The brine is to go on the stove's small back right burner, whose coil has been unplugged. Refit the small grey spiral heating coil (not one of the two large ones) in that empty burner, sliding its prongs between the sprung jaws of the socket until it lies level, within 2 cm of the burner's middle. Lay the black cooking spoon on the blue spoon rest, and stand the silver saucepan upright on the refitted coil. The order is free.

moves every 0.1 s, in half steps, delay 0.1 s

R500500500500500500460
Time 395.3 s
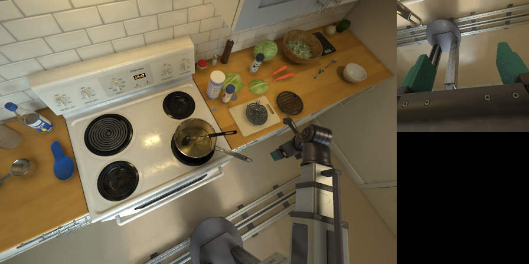C567 R610673304500600500591500542094e603624280

R478500502496494509460
R445498509492484525460
R405492512488470542500
R373480513484460558460
R376472510484458558467
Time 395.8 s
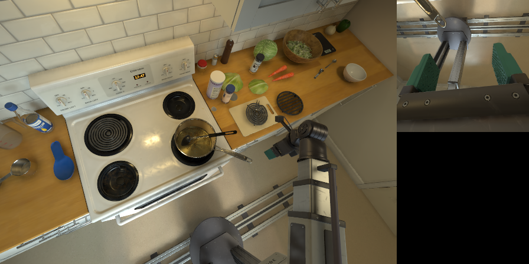C567 R601672305486599495585514550083e601624283

R405472506488466547500
R445480502493480529500
R476488501
hold
R500498500499498502500
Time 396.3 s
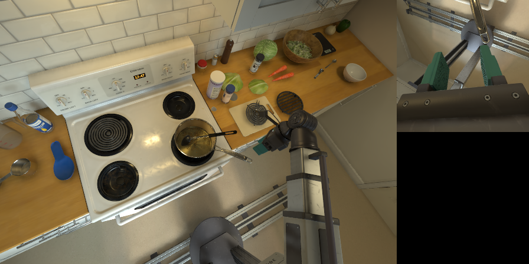C567 R581667306459589480562544565050e596624291

hold
R500500500500500500500
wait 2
B500499500
B500490500
B500476500
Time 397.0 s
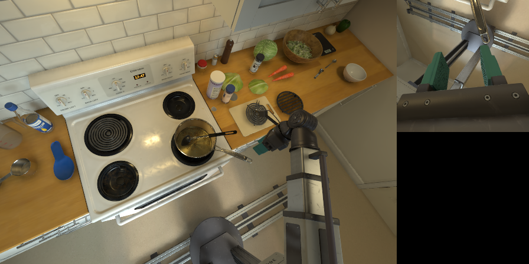C567 R581667306458589480562544565050e597624292

B500459500
B500448500
B500442500
B500442500
B501449501
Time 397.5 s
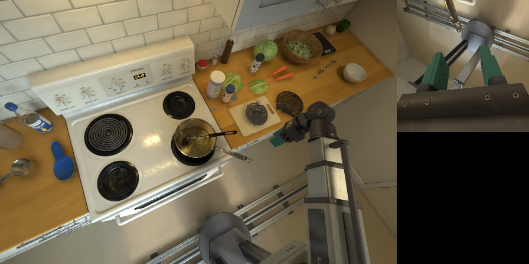C567 R602667316458589480562544565050e615624300

B501460501
B500477500
hold
hold
hold
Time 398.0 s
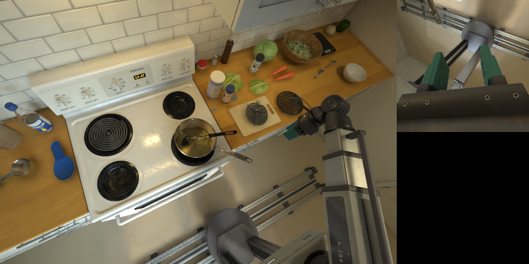C567 R616667323458588479562544565050e631624308

hold
hold
hold
hold
R474490511509492516500
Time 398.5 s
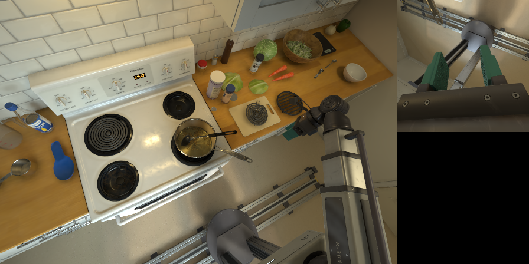C567 R615667322458589480562544565050e630624308

R446478522517482534500
R419460533526474553500
R404444538535470565500
R400428541541470572500
R407416541544474575500
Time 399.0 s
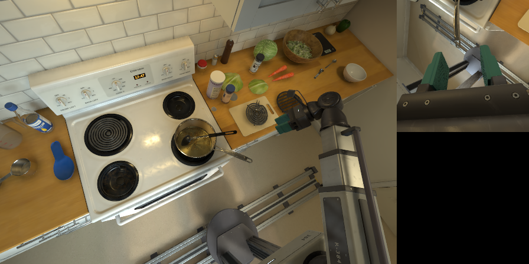C567 R599659329432572485531547582050e628624311

R415404537546478576500
R422396530547480576500
R432390521549486577500
R446388513547492572500
R465406508539496560500
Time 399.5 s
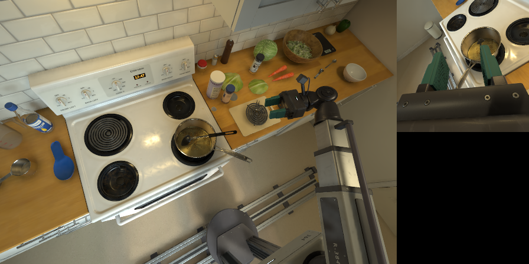C567 R580636336404525490494518598050e624624316

R479430505526498542500
R490462503514500525500
hold
hold
hold
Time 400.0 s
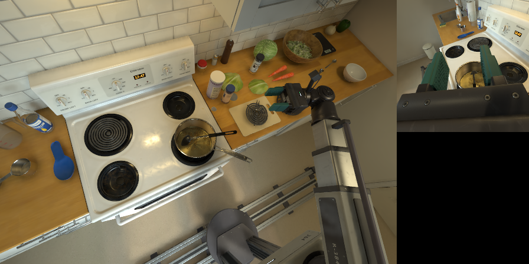C567 R576625337400501491491500600050e622624316

R500498500
R500500500
R500506500e500506500
R500514500e500516500
R500526500e500526500
R500534500e500534500
R500542500e500542500
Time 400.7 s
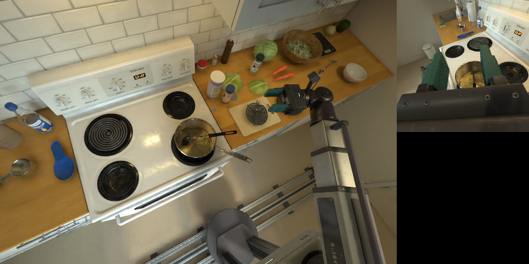C567 R576627337400501491491500600050e622626316

R500550500e500546500
R500558500e500550500
R500562500e500550500
R500560500e500550500
R500558500e500550500
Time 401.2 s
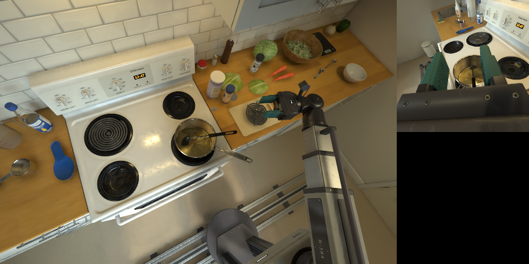C567 R576639337400502491491500600050e622638316

R500554500500500504500e500550500
R500556500e500550500
R500554500e500548500
R500556500e500548500
R500556500e500550500
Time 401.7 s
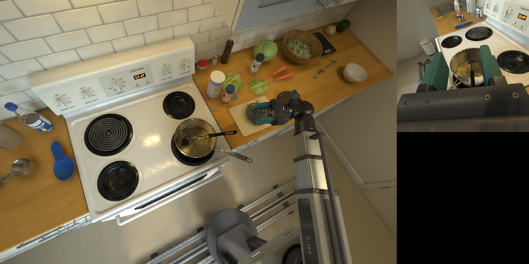C567 R576652337400503491491500600050e622650316

R500556500e500550500
R500556500e500550500
R500556500e500550500
R500556500e500550500
R500556500e500548500
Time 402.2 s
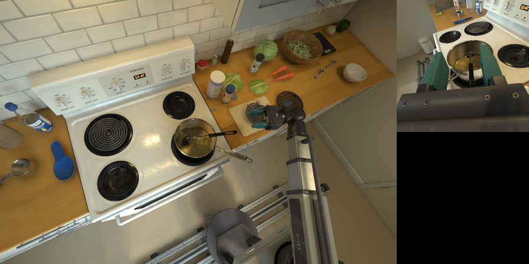C567 R576664337400503491491500600050e622663316

R500556500e500550500
R500556500e500550500
R500556500e500550500
R500558500e500550500
R500556500e500550500
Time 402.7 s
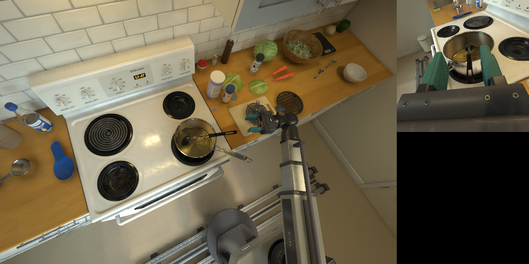C567 R576677337400503491491500600050e622675316

R500554500e500548500
R500554500e500548500
R500556500e500550500
R500556500e500550500
R500554500e500550500
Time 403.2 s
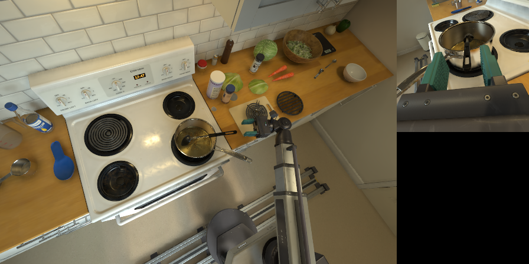C567 R576688337400503491491500600050e622688316

R500554500e500550500
R500550500e500550500
R500544500e500550500
R500534500e500538500
R500522500e500524500
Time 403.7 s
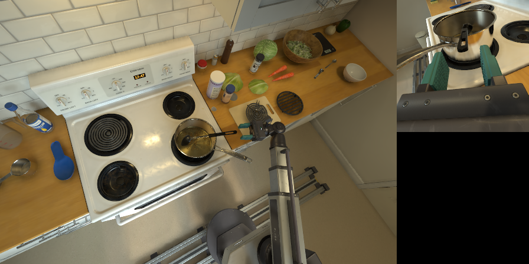C567 R576701337400501491491500600050e622700316

R500512500e500512500
hold
hold
hold
R489500500
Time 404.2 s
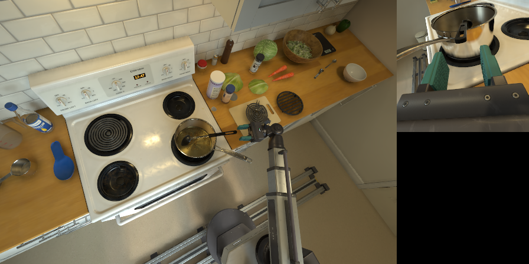C567 R576704337400501491491500600050e622704316

R477500499
R465500497
R458500497500502500500
R455500495
R457500496
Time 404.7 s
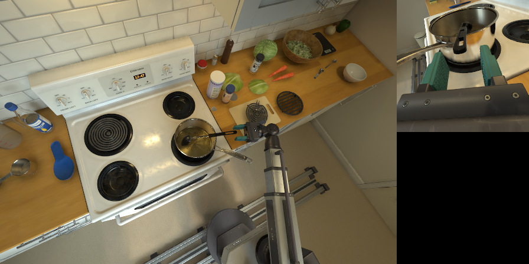C567 R569704336400501492492500600050e617704316

R465500497
R477500498500500500460
R486500499500500500460
R492500499500502500460
R496500500
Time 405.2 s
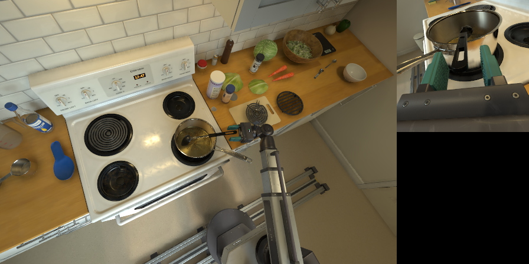C567 R562704336400501492492500600050e611704315

R498500499500500500500
R500500500500500500460
hold
hold
hold
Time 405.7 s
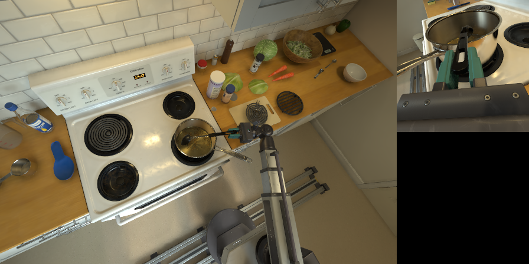C567 R562704335400501492492500600018e610704314

hold
hold
hold
hold
hold
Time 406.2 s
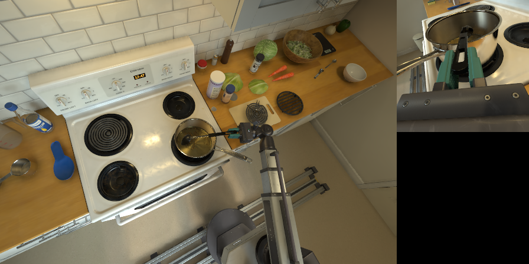C567 R562704336400501492492500600018e610704314

hold
R500496500
R500488500e499488502
R500474500e499474502
R500460500e499462502
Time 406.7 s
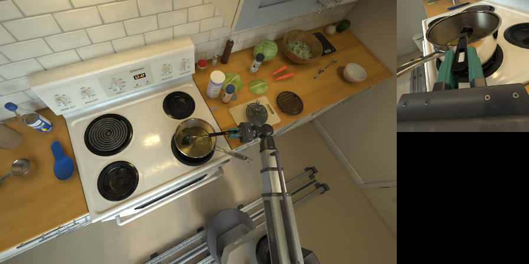C567 R562703336400501492492500600018e610703314

R500446500e499454502
R500436500e499450502
R500436500e499450502
R500438500e499450502
R500442500e499450502
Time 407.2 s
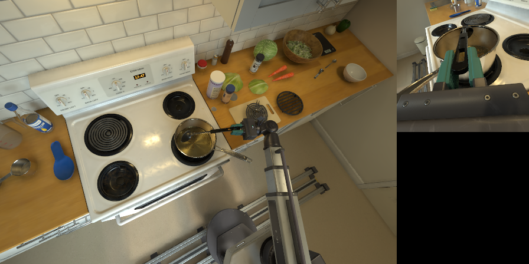C567 R562690336400499492492500600018e610692314

R500442500e499450502
R500444500e500450500
R500444500e500450500
R500444500e500450500
R500442500e500450500
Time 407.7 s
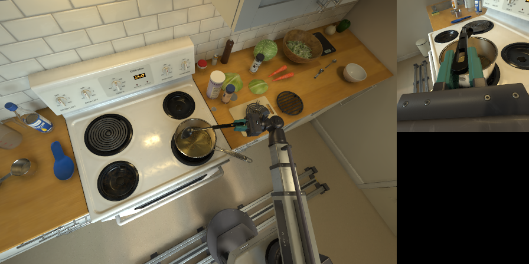C567 R562679336400499492492500600018e610679314

R500444500e500450500
R500448500e500452500
R500456500e500450500
R500470500e500464500
R500486500
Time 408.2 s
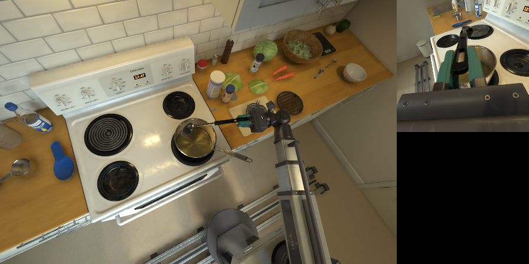C567 R562666336400501492492500600018e610667314

hold
hold
hold
R496498500
R469500507502506501500
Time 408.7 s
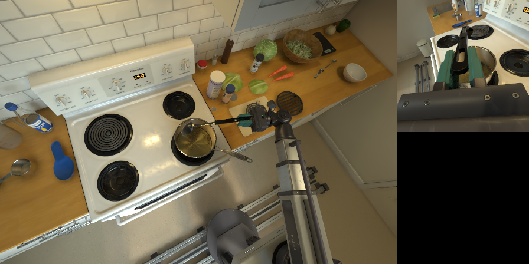C567 R562666336400501492492500600018e610665314

R437502514503512499500
R399510516505518493500
R376518516506520490500
R365526512511522483500
R364534503514522480500
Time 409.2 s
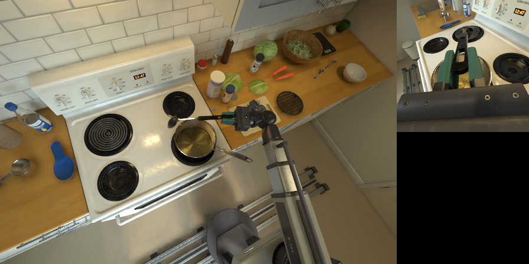C567 R544667339400505503503497600018e596665312

R364540492521522474500
R367542484524518471500
R368542474532516467500
R371538467536514467500
R373536457546510464500
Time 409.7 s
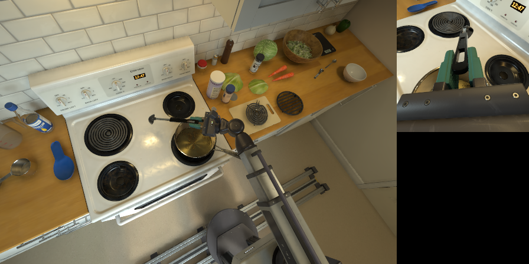C567 R509678336406526524517473595018e567665303

R377530452556506460500
R389522450568502458500
R398512447576500454500
R408500445581494457500
R414490439581490457500
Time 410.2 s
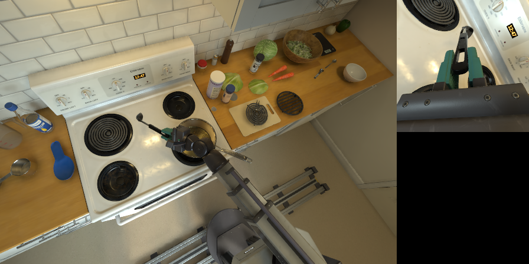C567 R481683325419538546503425567018e539665286

R421484433581482458500
R423482423579478458500
R429488419576474453500
R436496417573476449500
R449500422571478444500
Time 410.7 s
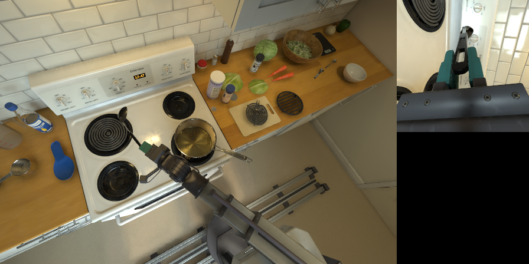C567 R463681307424532556464407504018e521665267

R460502431569482443500
R469500436568486441500
R471496437568490441500
R454492426562492445500
R431490419555494453500
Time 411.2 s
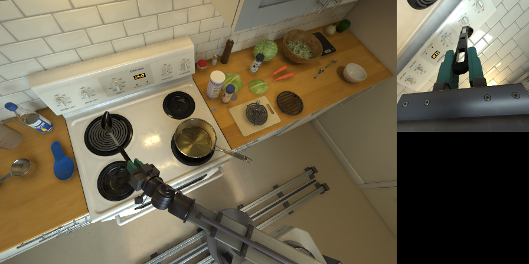C567 R453681290432532566429448452018e510665249

R401490429542496463500
R381490447532498472500
R370492464523500479500
R369492472518502486500
R369494477513502488500
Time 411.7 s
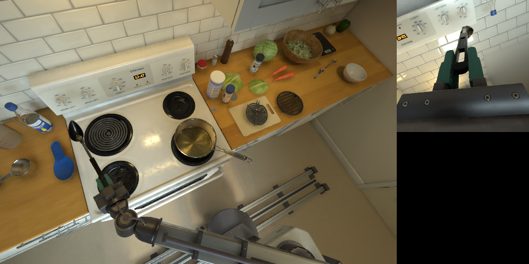C567 R428679276439528575421486441018e485665234

R374494481510504491500
R375496484507504492500
R377496486507504494500
R380498488505504493500
R387500488504506495500
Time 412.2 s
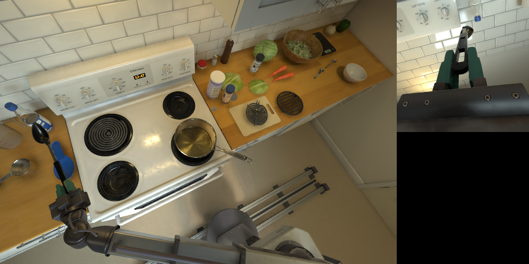C567 R400678272444526578418496443018e452665229

R407500490501504496500
R436500492501502496500
R470498499
R489498500
hold
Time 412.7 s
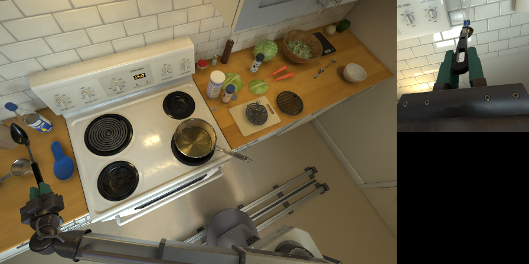C567 R380678270447527581416500445018e430665226

hold
hold
R500502500
R500510500e498510499
R500522500e498522499
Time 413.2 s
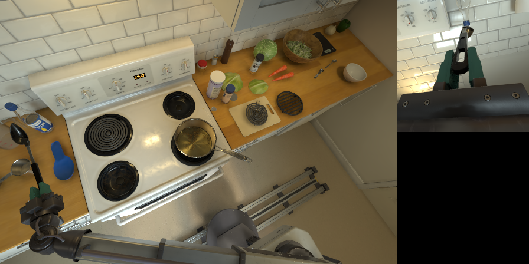C567 R380679270447527580416500445018e430665226

R500536500e500538500
R500548500e498544499
R500558500e497548501
R500564500e497550501
R500558500e497550501
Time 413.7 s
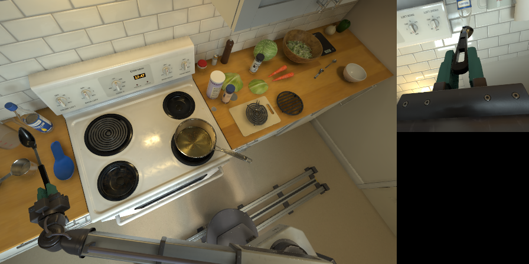C567 R380689270448528580416500445018e430674226

R500556500e498550499
R500554500e498548499
R500554500e498550499
R500556500e500550500
R500554500e500548500
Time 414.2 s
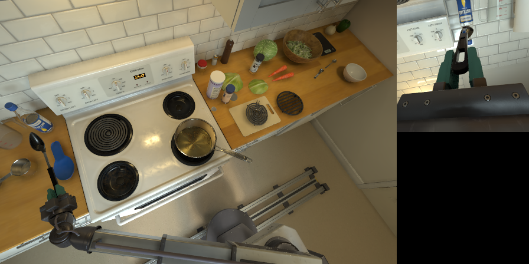C567 R380702270448529580416500445018e430686227

R500554500e498550499
R500554500e498548499
R500556500e498548499
R500554500e500548500
R500554500e500550500
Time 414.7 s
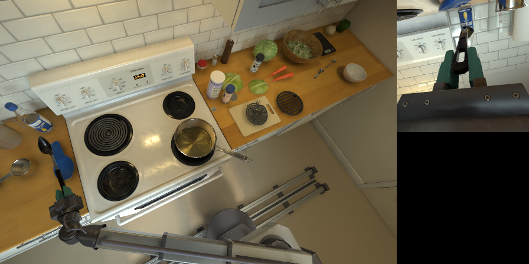C567 R380714270448529580416500445018e430699227

R500550500e500550500
R500542500e501550498
R500530500e501536498
hold
R502502501
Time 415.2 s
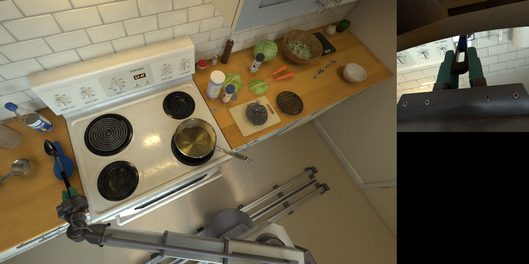C567 R380724270447527581416500445018e430711226

hold
hold
hold
R498502499501502498500
R497504497501500496500
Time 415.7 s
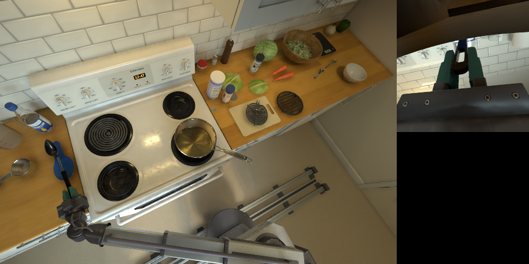C567 R380724270447528580416500445018e430711226

R496506494500500494500
R496506494501500492500
R495506496500500494500
R497504497500500496500
R499506497497500497500
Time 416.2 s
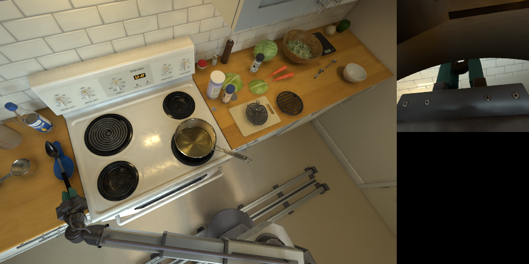C567 R379726269449530581416504446018e429711225

R501508496495500496500
R501508498
R501506498496500499522
hold
hold
